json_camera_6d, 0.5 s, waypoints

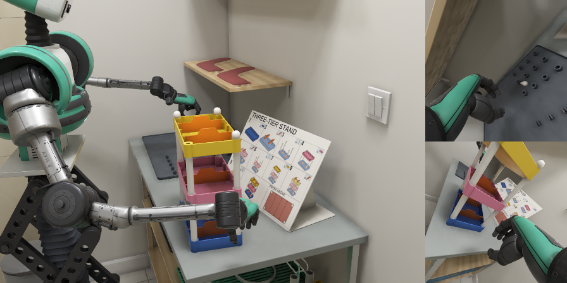R 59 226 1020, 11 79 61, 21 -62 76, 29, tips 15 25 124, 21 69 125, 4 69 125, -12 70 122, -28 72 109. L -95 -101 1788, 15 78 61, -93 33 -18, 28, tips 15 -25 125, 24 -69 126, 7 -68 126, -10 -40 66, -22 -39 59. Base. Camera 694, -4 -94 -34
{"right": {"position": [0.059, 0.226, 1.020], "rotation": [-0.972, -0.045, 0.232, 0.210, -0.615, 0.760], "gripper": 0.029, "thumb": [0.015, 0.025, 0.124], "index": [0.021, 0.069, 0.125], "middle": [0.004, 0.069, 0.125], "ring": [-0.012, 0.070, 0.122], "little": [-0.028, 0.072, 0.109]}, "left": {"position": [-0.095, -0.101, 1.788], "rotation": [0.344, 0.538, -0.770, -0.926, 0.329, -0.184], "gripper": 0.028, "thumb": [0.015, -0.025, 0.125], "index": [0.024, -0.069, 0.126], "middle": [0.007, -0.068, 0.126], "ring": [-0.010, -0.040, 0.066], "little": [-0.022, -0.039, 0.059]}, "base": [0.000, 0.000, 0.000]}

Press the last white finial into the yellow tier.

{"right": {"position": [0.059, 0.226, 1.021], "rotation": [-0.972, -0.046, 0.232, 0.210, -0.614, 0.761], "gripper": 0.030, "thumb": [0.015, 0.025, 0.124], "index": [0.021, 0.069, 0.126], "middle": [0.004, 0.069, 0.125], "ring": [-0.012, 0.070, 0.122], "little": [-0.027, 0.072, 0.109]}, "left": {"position": [-0.015, -0.022, 1.802], "rotation": [-0.160, 0.781, -0.604, -0.956, 0.030, 0.292], "gripper": 0.029, "thumb": [0.015, -0.025, 0.125], "index": [0.023, -0.069, 0.126], "middle": [0.007, -0.069, 0.126], "ring": [-0.010, -0.040, 0.066], "little": [-0.022, -0.039, 0.059]}, "base": [0.000, 0.000, 0.000]}
